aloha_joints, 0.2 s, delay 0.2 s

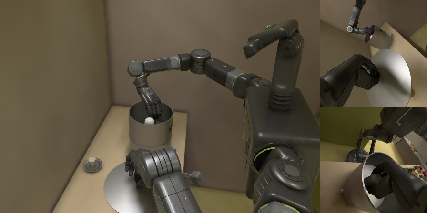R joints 102 45 -100 73 127 -103 -118, 475 -274 205, 0 0 -100, -85 53 0, 35, tips 15 23 124, 21 73 125, 4 73 125, -12 68 122, -27 70 109. L joints 105 79 -81 132 104 -56 -30, 393 204 307, 34 -1 -94, -20 98 -8, 18, tips 14 -32 124, 21 -64 125, 5 -66 125, -12 -60 122, -28 -63 110. Torso joints 208. Base. Camera 255 658 854, 17 -83 -54, -97 -22 4
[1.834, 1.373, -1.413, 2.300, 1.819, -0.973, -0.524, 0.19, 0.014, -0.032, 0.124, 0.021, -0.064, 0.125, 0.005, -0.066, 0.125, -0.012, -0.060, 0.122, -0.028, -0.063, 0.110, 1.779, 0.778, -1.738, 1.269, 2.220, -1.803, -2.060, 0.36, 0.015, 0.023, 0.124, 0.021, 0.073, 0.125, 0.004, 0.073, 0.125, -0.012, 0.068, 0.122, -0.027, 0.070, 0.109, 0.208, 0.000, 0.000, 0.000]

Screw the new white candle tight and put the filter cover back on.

[1.836, 1.374, -1.412, 2.299, 1.822, -0.974, -0.525, 0.04, 0.016, -0.042, 0.122, 0.021, -0.054, 0.123, 0.005, -0.064, 0.124, -0.012, -0.060, 0.122, -0.028, -0.063, 0.110, 1.793, 0.853, -1.751, 1.332, 2.271, -1.665, -1.856, 0.20, 0.021, 0.065, 0.105, 0.021, 0.048, 0.117, 0.005, 0.059, 0.120, -0.012, 0.068, 0.122, -0.027, 0.071, 0.109, 0.208, 0.000, 0.000, 0.000]
